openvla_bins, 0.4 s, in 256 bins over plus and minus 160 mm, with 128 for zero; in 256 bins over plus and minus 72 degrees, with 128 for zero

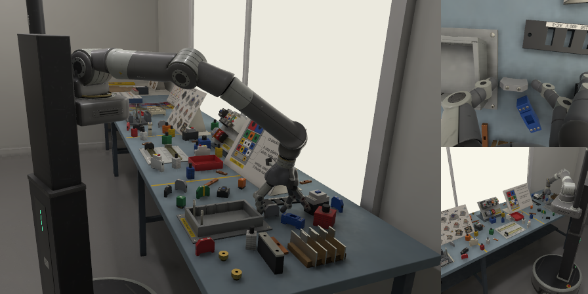R 183 215 1301, -18 90 41, 92 1 39, 70, tips 0 -48 175, 30 125 157, 0 45 178, -30 125 157. Base. Camera 608, 3 -96 -29

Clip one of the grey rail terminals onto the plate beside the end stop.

128 128 128 128 128 128 62 128 143 126 128 125 131 128 107 123 128 124 130 128 128 128
